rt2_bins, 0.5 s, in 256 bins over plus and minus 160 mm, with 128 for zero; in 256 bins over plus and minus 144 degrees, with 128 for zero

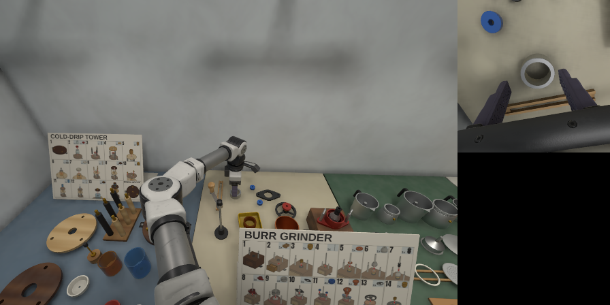R 870 18 824, 1 1 -100, -100 -2 -1, 68. Base. Camera 257 6 1475, 80 5 -60, 6 -100 0

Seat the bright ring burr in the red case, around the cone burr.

0 124 125 113 128 128 128 97 128 128 128
